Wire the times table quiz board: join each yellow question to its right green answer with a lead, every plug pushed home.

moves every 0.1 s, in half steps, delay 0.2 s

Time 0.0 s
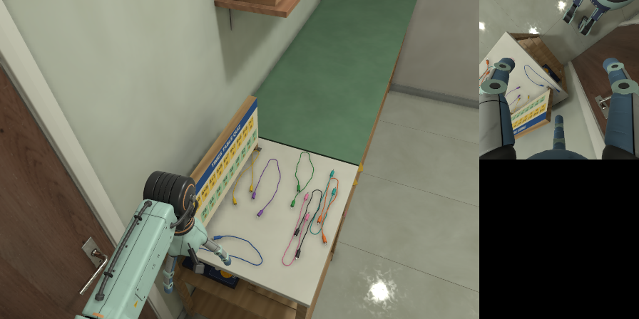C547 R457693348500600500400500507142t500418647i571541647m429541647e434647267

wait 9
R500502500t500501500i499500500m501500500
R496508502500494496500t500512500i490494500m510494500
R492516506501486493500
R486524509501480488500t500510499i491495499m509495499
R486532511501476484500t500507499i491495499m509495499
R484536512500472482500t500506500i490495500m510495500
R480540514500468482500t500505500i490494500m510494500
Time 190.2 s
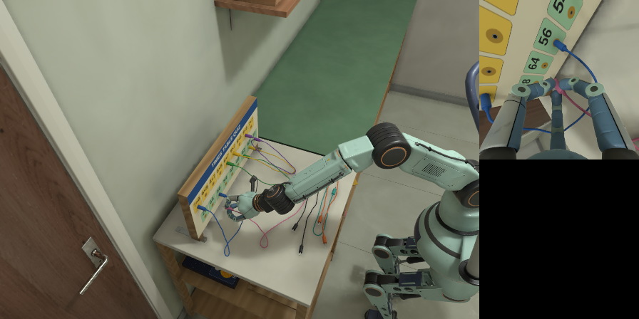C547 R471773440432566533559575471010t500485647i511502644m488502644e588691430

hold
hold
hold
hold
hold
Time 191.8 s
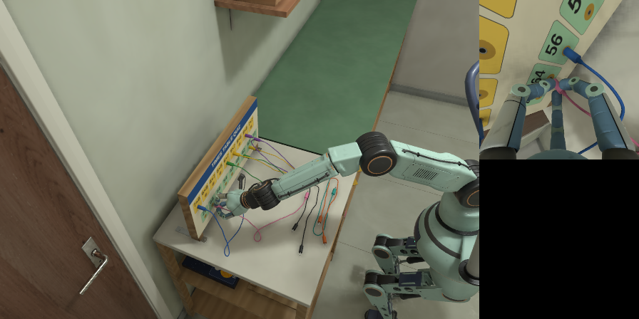C547 R462776444433567532560574471010t500485647i511502644m488502644e583700432

hold
hold
hold
Rt500490500i507504499m493504499
Rt500489499
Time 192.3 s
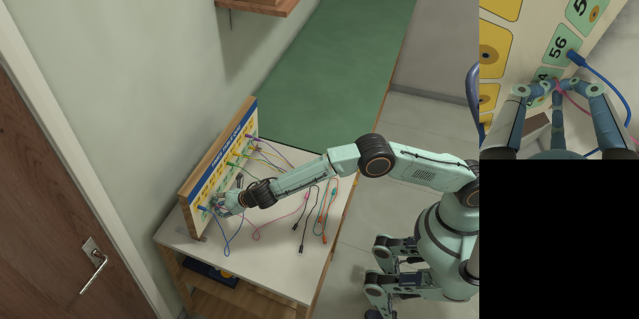C547 R461776445433567532560574471010t500485647i511503644m488503644e582701432

Rt500490499i507504499m493504499
Rt500493501i508504500m492505500
Rt500495503i503502500m497502500
Rt500498505i501500501m499500501
Rt500501505i499499501m501499501
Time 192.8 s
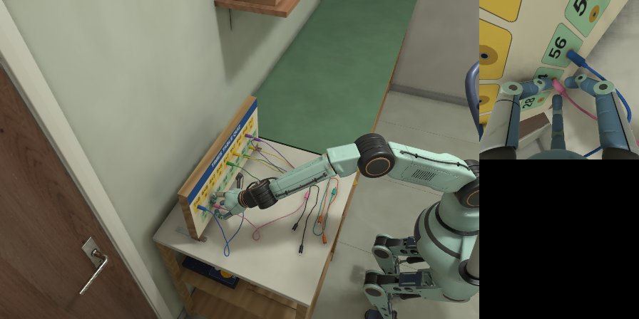C547 R461776445433567532560574471028t500478645i520508643m480508643e582702432

Rt500501504
Rt500499503
Rt500496501i499500500m501500500
Rt500492499
Rt500490498
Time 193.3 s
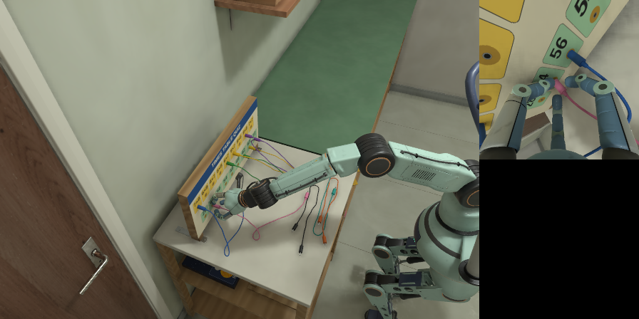C547 R461776445433567532560575471023t500484649i520507644m480508644e582701432

R500500500t500490497
R508500494t500490497
R514500489501500502500t500493500
R513500489t500501502
Rt500506503i499501502m502501502
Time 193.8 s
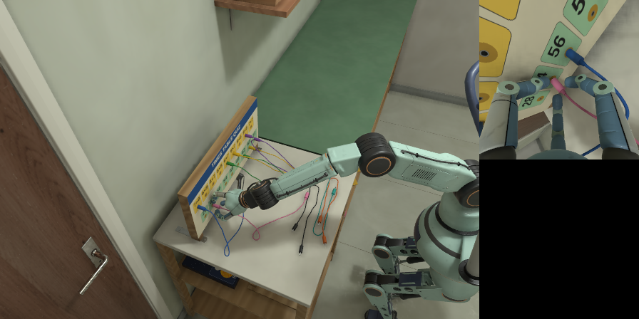C547 R462776444433567532560575471030t500473644i519508643m480508644e583701432

Rt500507502i498501503
Rt500505501m502501502
Rt500503500i491497501m508497501
Ri488495497m512495497
Ri487494495m513494495
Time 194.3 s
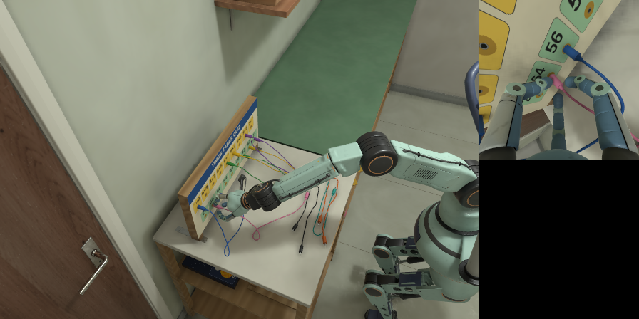C547 R463776443432566533560575471024t500479647i518509646m482509646e584699431

Ri487493494m513493494
Ri486493492m513493494
Ri485493491m513494493
hold
Ri485495491
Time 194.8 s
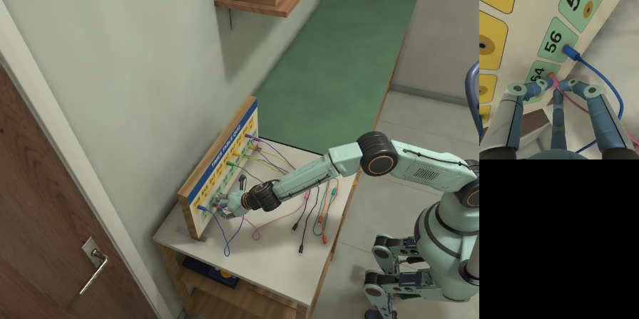C547 R463776443433566533560575471009t500480647i509503645m492503644e584699431

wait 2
R491496504
R484496508
R478496510
R473498513m512494493
R471498514i485492491
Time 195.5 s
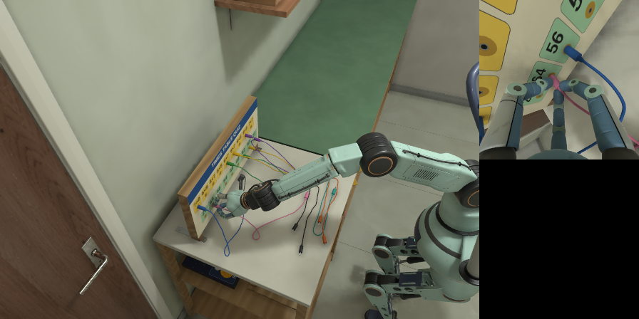C547 R462776444433567533560575471010t500480647i509505645m492504644e583700432

R470498517i489493494
R471500514m509492495
hold
R476504514
hold
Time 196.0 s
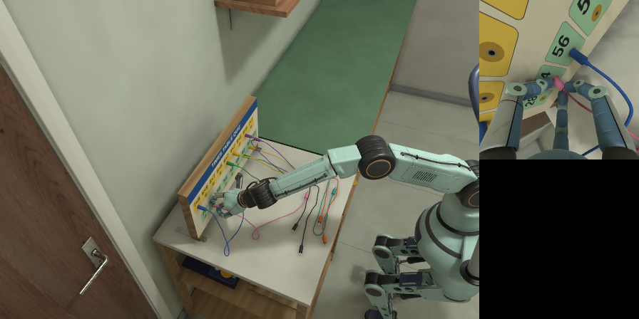C547 R460775444433567532561574471017t500481647i511512645m494512644e582703432

R479506512t500497500i505499501m491498501
R492506506t500496500i509501501m484500502
R504506500t500495501i512498502m483500503
R507506497t500495501i513497503m483499503
Rt500495501i505498501m497500501
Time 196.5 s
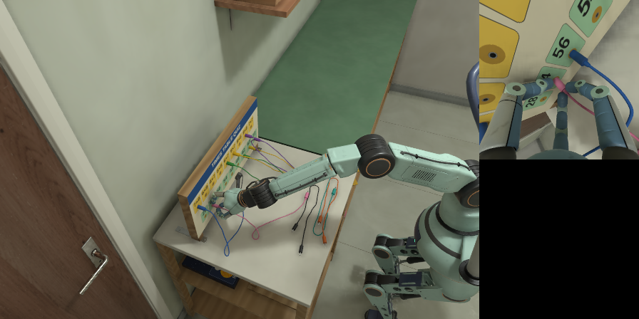C547 R460775445433567532560575471022t500481646i514514645m485512645e582702432

R504498498i499499500m503499500
R505498497t500500501i497500500
R514492493t500502500
R523484489
R536474483m501500500
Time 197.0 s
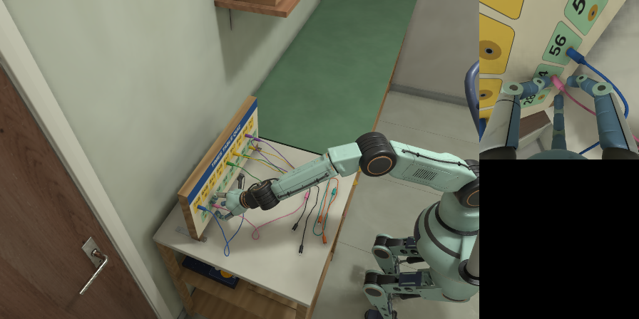C547 R462775444432566533560575471031t500476647i520511647m480511647e583700432

R547470477
R555468471
R560470469
R563472469
R561474470
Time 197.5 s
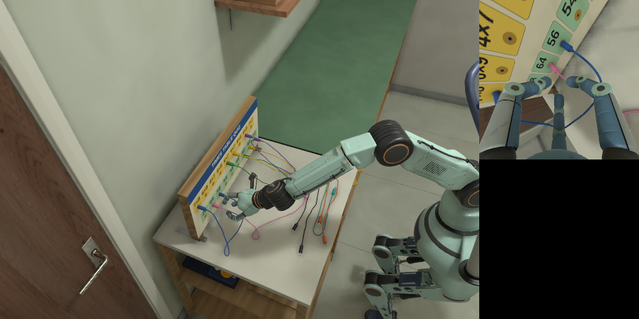C547 R474768438432566532559575471029t500477647i519511647m481511647e590687430

R555476476
R547480477
R534486483
R522490490
R509496496
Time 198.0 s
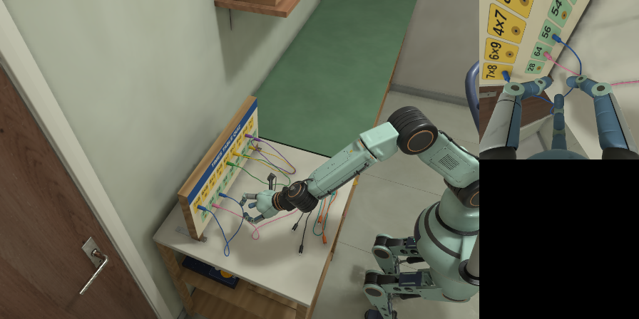C547 R489762431432566533559575471029t500478647i519511647m481511647e601674429

R504500498
hold
hold
R506502504500508500500
R517506507500516500500
R528510513502522499500
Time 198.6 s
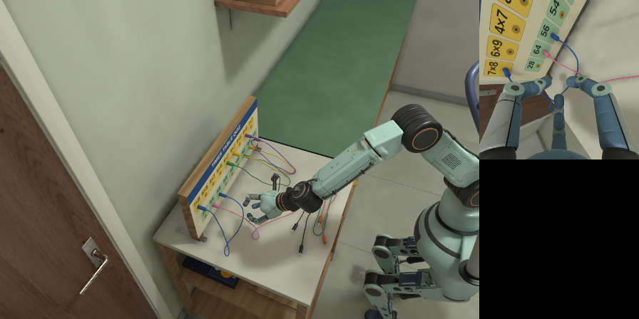C547 R491761430432566533560575471029t500478647i519511647m481511647e603672428

R535510517503528501500
R539512517501532502500
R543514519500536500500
R543514519502538499500
R543514519502538499500
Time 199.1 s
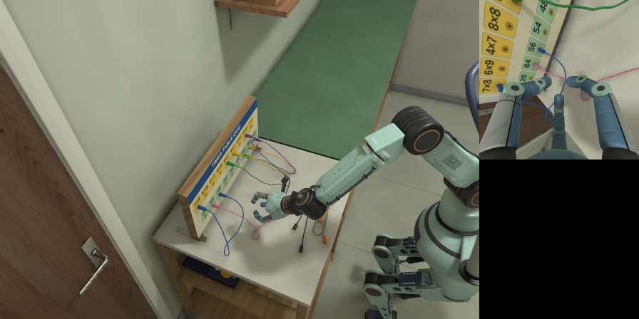C547 R499763434441565547551576459029t500478647i519511647m481511647e603672426

R543516519500536500500
R544516521500536500500
R544514521502538499500
R543514519502536499500
R544514521500538500500
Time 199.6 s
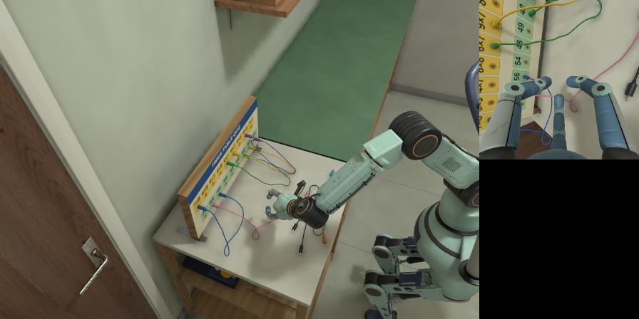C547 R511767440460565564534576444029t500478647i519511647m481511647e601674424

R542514522500538500500
R542514522502536499500
R544516521502536499500
R544514521500538500500
R542514522500536500500
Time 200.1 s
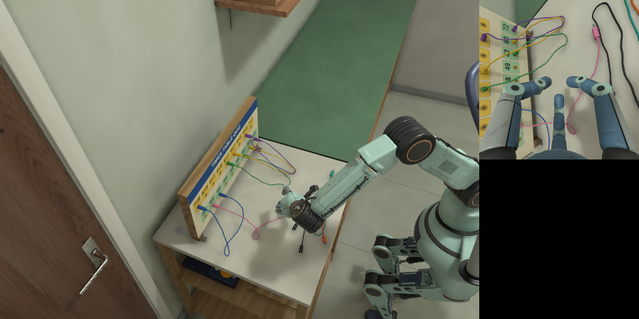C547 R524771446484565574514576437029t500478647i519511647m481511647e598678423

R542514522502536499500
R544514523502538499500
R543514524500538500500
R540516523500534500500
R535528523500530500500
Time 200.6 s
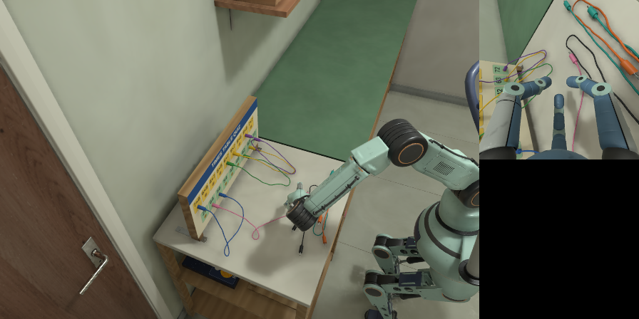C547 R536775452511564576491577436029t500478647i519511647m481511647e595681425

R531538523500524500500
R519536517
R510532511500504500500
R502516504
R499506503
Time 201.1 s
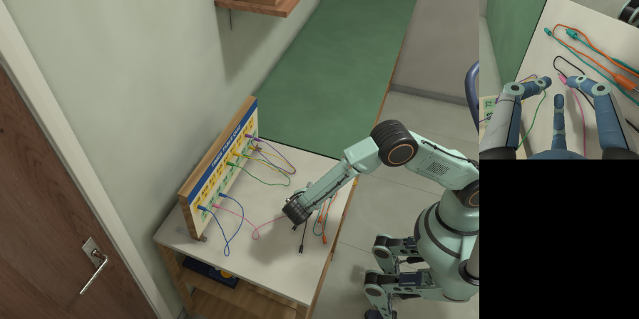C547 R546783458528564571476577440029t500478647i519511647m481511647e592686428

hold
R500500500
R500500500
R500504509
R500510518
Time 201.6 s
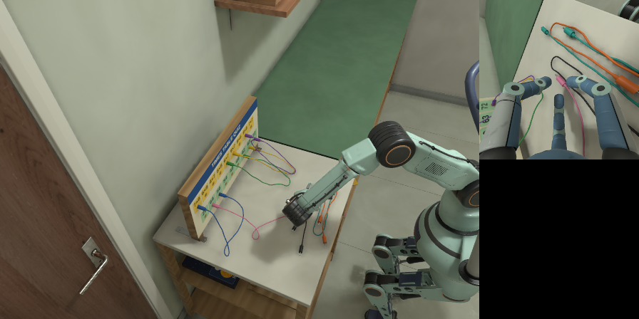C547 R546785459528564571476577440029t500478647i519511647m481511647e591687428

R500518527
R500524533
R501528529500498500500
R503528521
R503524510
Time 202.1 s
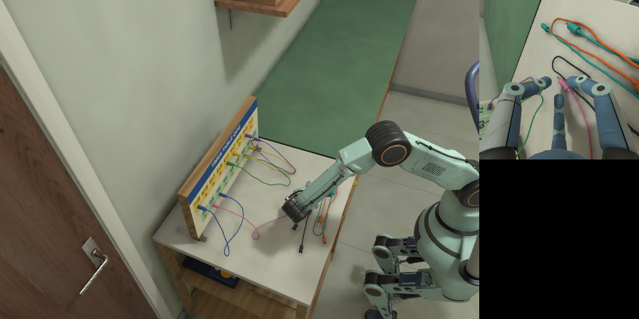C547 R546789465528564571476577440029t500478647i519511647m481511647e590688431

R502518504
R501514502
R500512500
R500508500
Ri500503500
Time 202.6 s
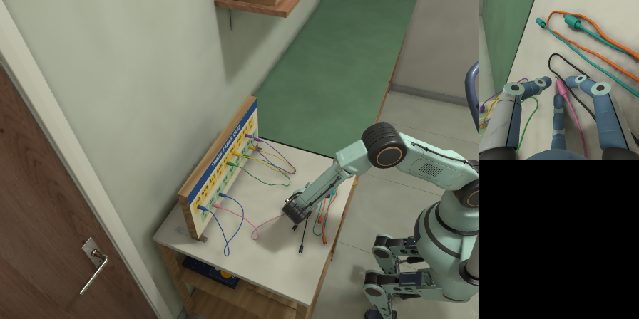C547 R546794467528564571476577440027t500478647i519509646m481509646e588691432

Rm500504501
Ri500505501
Rm500505501
R501500502499504498500i500506501m500506501
R499494503499508498500
R498494501500516500500i500506501m500506501
R497496499500522500500
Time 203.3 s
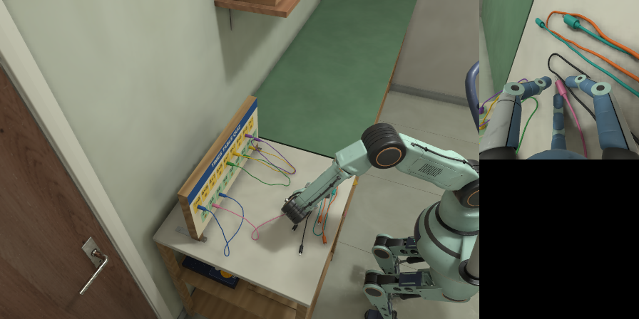C547 R546794467529564571475577440028t500478647i519510646m481510646e587692432

R497500499500524500500i500501501
R498502501500522500500m499501500
R498504501500516500500i500499500m499500500
R500504500500512500500
R501508502m498500501
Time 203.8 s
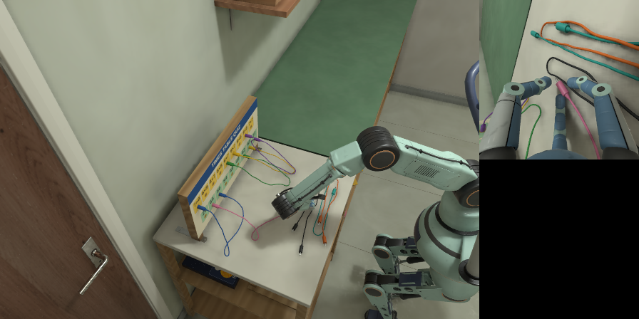C547 R546794467542564564465576446029t500478647i519513647m482513646e585696434

R501512502i501500500
Rm498501501
R501508502
Rm498504502
Ri502504501m498505502
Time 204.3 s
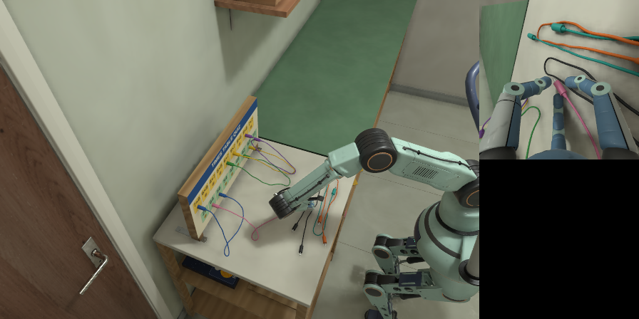C547 R546795467544565562462576448026t500478647i518508646m481508646e584698434

Rt500507500i491497501m509497501
Ri486494495m516494493
Ri488495495m515495492
R501502502i494500497m510499494
Ri493502499m508501497
hold
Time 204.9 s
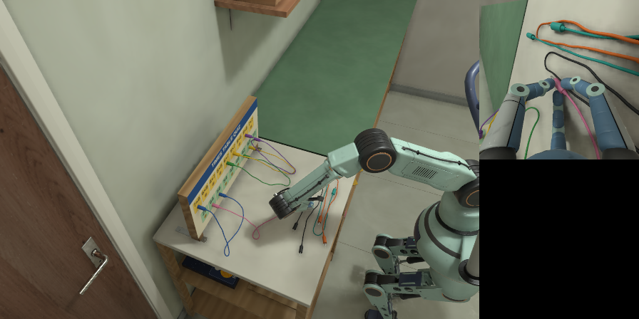C547 R546795467544564562463576448011t500484647i513504645m489504643e584699435

Ri492502498m506501498
hold
hold
hold
Ri483493490m514493492
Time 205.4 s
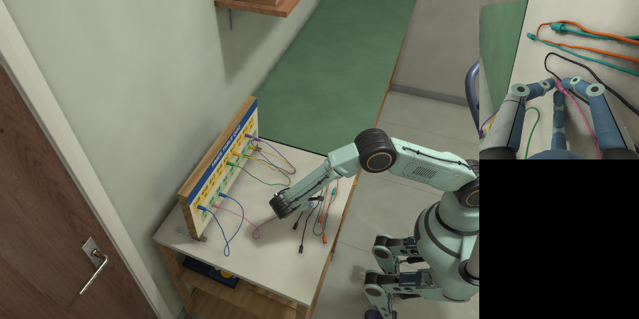C547 R546795467544564562463576447012t500484647i513505646m489505644e584699434

Rm515493491
Ri484494491
Ri485498493m514498493
hold
Rt500502499
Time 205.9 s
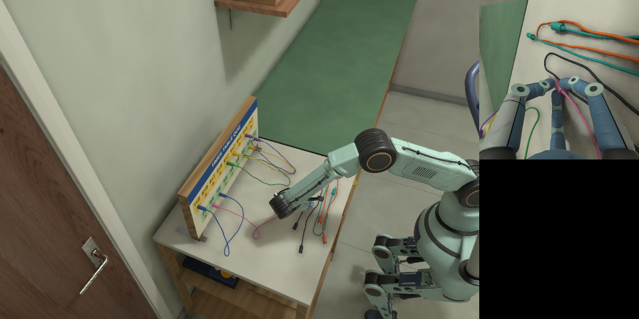C547 R546795467544564562463576447010t500484647i512502645m489502643e584699435

hold
hold
hold
R500480500
R496458500500496500500
R485448496500486500500
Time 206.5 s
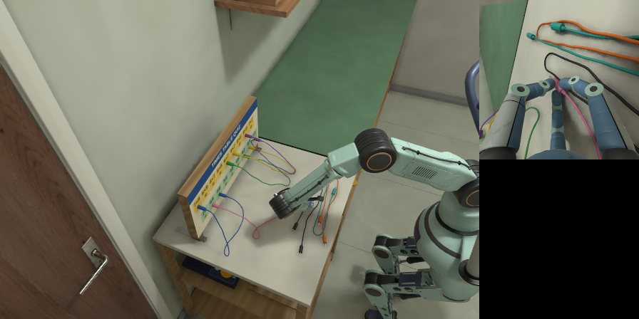C547 R546795467544564562463577448010t500485647i512502645m489502643e584699435

R475444494500476500500
R467450492500468500500
R463454491500462500500
R461458492502462499500
R460460491500462500500
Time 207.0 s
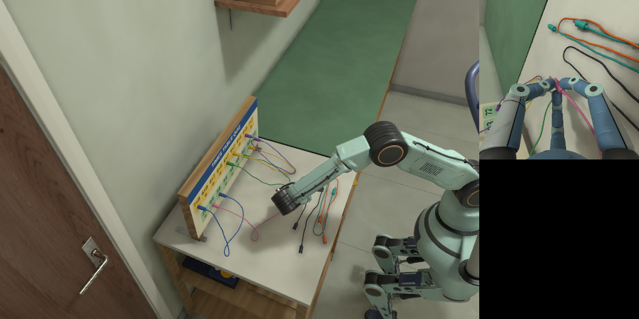C547 R540781466531565570474576441010t500485647i512502645m489502643e588690432

R460462486500462500500
R461462483500462500500
R464464480500462500500
R463466478500462500500
R463466474500462500500
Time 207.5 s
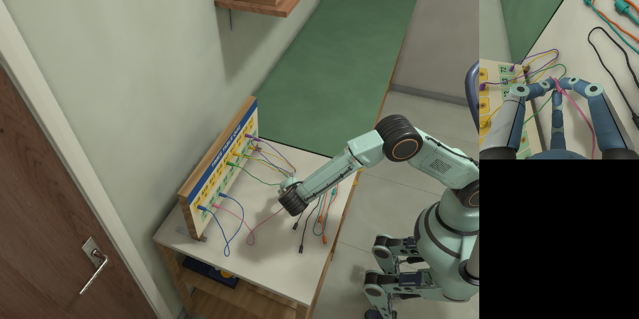C547 R528770463504565576497576436010t500485647i512502645m489502643e594682429

R462468472500462500500
R461468474498462501500
R459468475498462501500
R458470482500462500500
R457472490500462500500
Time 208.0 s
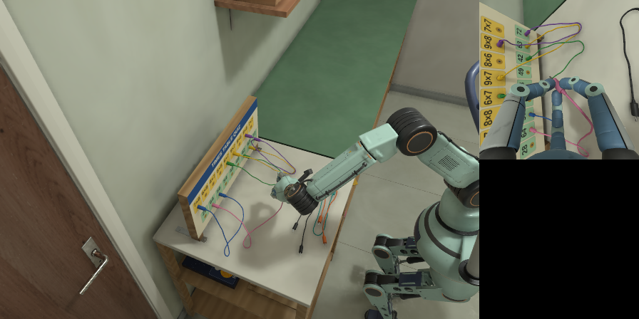C547 R517761456478565573519576438010t500485647i512502645m489502643e601675428

R453476498500462500500
R449478505498462501500
R448482507498462501500
R449480509500462500500
R447480510500462500500
